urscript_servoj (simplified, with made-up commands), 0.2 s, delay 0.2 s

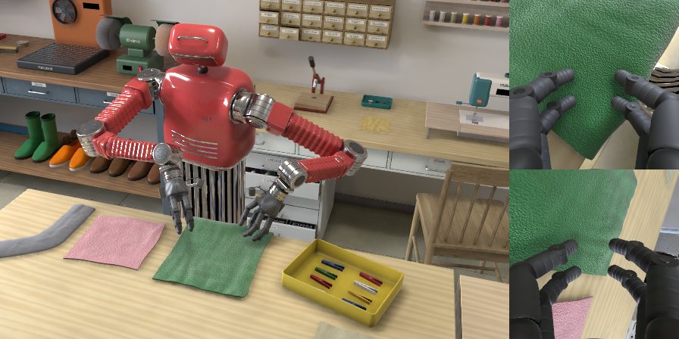R joints 81 1 -84 96 45 -63 55, 501 241 90, 44 57 -70, 53 47 71, 34, tips 18 -25 146, 18 25 146, -18 25 147, -18 -25 147. L joints -39 55 44 136 85 -71 62, 339 371 28, 42 -42 -81, -71 -70 -1, 44, tips 18 30 147, 18 -30 147, -18 -30 147, -18 30 147. Torso joints 398. Camera 1613 1100 1074, -76 -43 -49, -50 87 2
right: servoj([1.4076, 0.0215, -1.4694, 1.6759, 0.7773, -1.0990, 0.9539])
right: rq_move(186)
right: set_thumb([0.018, -0.025, 0.146])
right: set_index([0.018, 0.025, 0.146])
right: set_middle([-0.018, 0.025, 0.147])
right: set_ring([-0.018, -0.025, 0.147])
left: servoj([-0.6858, 0.9589, 0.7598, 2.3686, 1.4768, -1.2375, 1.0815])
left: rq_move(165)
left: set_thumb([0.018, 0.030, 0.147])
left: set_index([0.018, -0.030, 0.147])
left: set_middle([-0.018, -0.030, 0.147])
left: set_ring([-0.018, 0.030, 0.147])
set_torso([0.398])

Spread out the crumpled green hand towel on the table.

right: servoj([1.3350, 0.0034, -1.4023, 1.6263, 0.7002, -1.1185, 1.1488])
right: rq_move(185)
right: set_ring([-0.018, -0.025, 0.146])
left: servoj([-0.6856, 0.9580, 0.7580, 2.3683, 1.4755, -1.2358, 1.0805])
left: set_middle([-0.018, -0.031, 0.147])
left: set_ring([-0.018, 0.032, 0.147])
